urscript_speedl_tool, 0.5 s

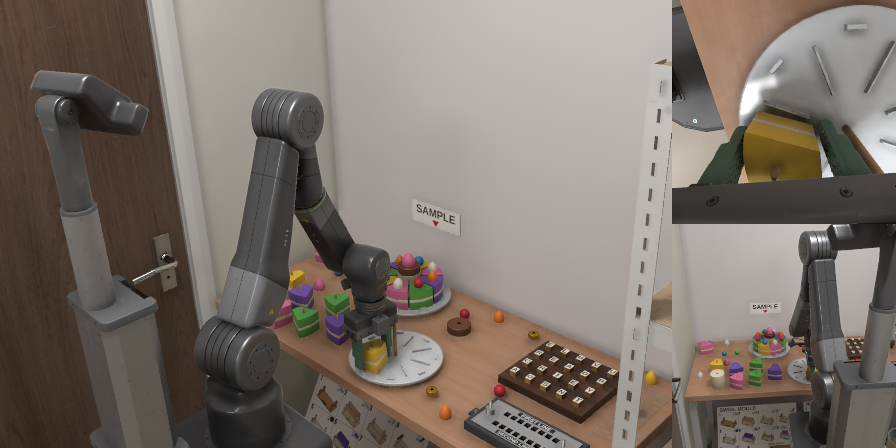R 16 964 1417, 0 100 -1, 80 1 59, 64. Base. Camera 999, -3 41 91, 100 7 0

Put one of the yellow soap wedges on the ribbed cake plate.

speedl(in_tool([-0.009, -0.001, -0.033, -0.01, -0.16, -0.07]), a=5)
rq_move(107)
set_base([0.000, 0.000, 0.000])
